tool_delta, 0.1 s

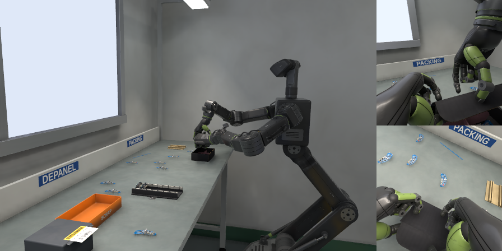R 99 344 1748, 29 89 -36, -88 40 27, 43, tips 15 7 118, 15 87 120, 7 44 74, -10 41 66, -22 39 60. L 73 362 1695, -14 72 68, 88 40 -25, 0, tips 17 -37 107, 21 -54 107, 7 -45 63, -10 -43 56, -22 -42 51. Base. Camera 444, 0 14 99, 100 -1 0

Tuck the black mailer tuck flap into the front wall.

R498505507492500498501t499501500m500500500r500500500l500500500 L498501502499500499500t505485491i500510495m500501501r500500500l500500500 B500500500
